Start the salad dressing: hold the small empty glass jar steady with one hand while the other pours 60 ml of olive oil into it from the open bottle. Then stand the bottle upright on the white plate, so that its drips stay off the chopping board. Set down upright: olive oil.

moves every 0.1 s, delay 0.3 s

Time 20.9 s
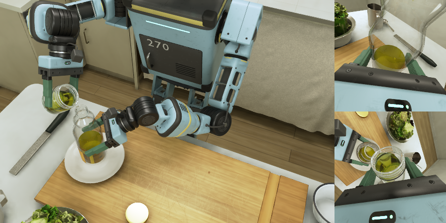C550 R432664396492582443446448434071e397655483 L441705392412541474472501596084e548725432

R501497501502500511500 L501498501500500501500
R499498502502500510500
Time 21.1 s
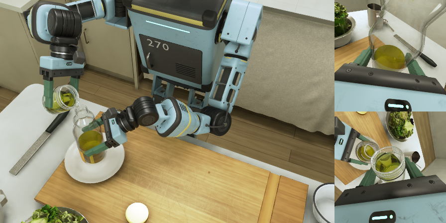C550 R432665396488582444449446433071e397655482 L441705392412541474472501596084e548725432

R499498501502500508500
R499498501502500507500
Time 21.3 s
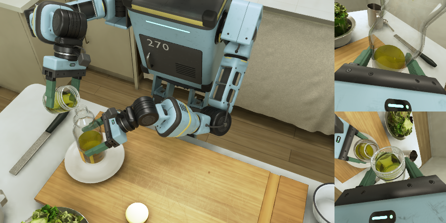C550 R432664396481581445453443432071e399653481 L441705392412541474472501596084e548725432

R500498501501500505500
R500498501501500504500
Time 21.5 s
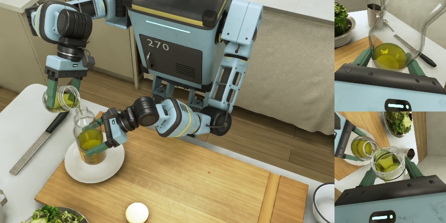C550 R432664396475581446457441431071e400651480 L441705392412540474472500596084e548725432

R500498501501500503500
R500498501500500503500
